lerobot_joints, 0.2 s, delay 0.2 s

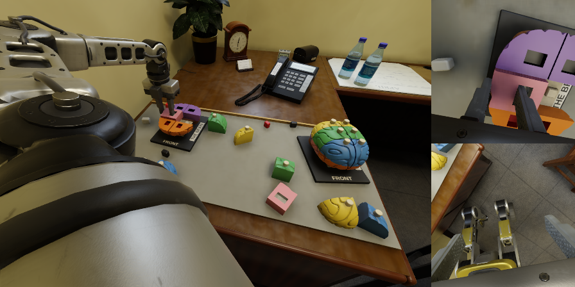R joints 136 48 -98 120 -50 98 -107, 299 -164 1103, 0 0 -100, 0 -100 0, 110. L joints 71 101 -88 81 -84 74 16, 271 633 835, 0 0 -100, 59 -81 0, 32. Torso joints 356. Base. Head 54 45. Camera 87 66 1231, 41 58 -71, 81 -58 0
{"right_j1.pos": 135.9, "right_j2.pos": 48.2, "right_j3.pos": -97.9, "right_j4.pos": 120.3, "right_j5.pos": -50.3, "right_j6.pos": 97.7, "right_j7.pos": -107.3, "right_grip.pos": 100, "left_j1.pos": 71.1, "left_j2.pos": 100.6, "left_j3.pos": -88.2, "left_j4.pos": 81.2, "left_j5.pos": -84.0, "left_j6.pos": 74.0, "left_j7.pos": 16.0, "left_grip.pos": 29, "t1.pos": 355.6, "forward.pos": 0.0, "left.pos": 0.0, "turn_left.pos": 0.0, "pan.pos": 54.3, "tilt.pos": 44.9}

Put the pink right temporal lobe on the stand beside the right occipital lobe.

{"right_j1.pos": 135.9, "right_j2.pos": 48.2, "right_j3.pos": -97.9, "right_j4.pos": 120.3, "right_j5.pos": -50.3, "right_j6.pos": 97.7, "right_j7.pos": -107.3, "right_grip.pos": 100, "left_j1.pos": 70.4, "left_j2.pos": 100.2, "left_j3.pos": -89.2, "left_j4.pos": 80.9, "left_j5.pos": -83.6, "left_j6.pos": 72.4, "left_j7.pos": 16.0, "left_grip.pos": 1, "t1.pos": 355.6, "forward.pos": -0.1, "left.pos": 0.0, "turn_left.pos": 0.0, "pan.pos": 54.3, "tilt.pos": 44.9}
